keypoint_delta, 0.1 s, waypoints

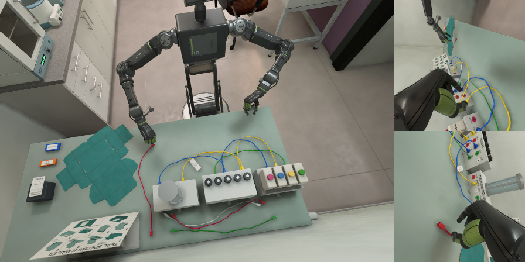R -389 1100 445, -27 91 -32, 77 1 -63, 13, tips 15 27 124, 15 67 125, 7 43 74, -10 40 66, -21 39 60. L 253 977 560, 7 74 -67, 100 -2 8, 13, tips 15 -27 124, 15 -67 125, 6 -43 74, -10 -40 66, -21 -39 59. Base. Camera 1175, -7 91 42, 100 7 0

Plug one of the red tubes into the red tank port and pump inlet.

R501550502496501504503501498t500500500i500500500m500500500r500500500l500500500 L499500500497500500506500500t500500500i500500500m500500499r500499499l501500499 B501500500
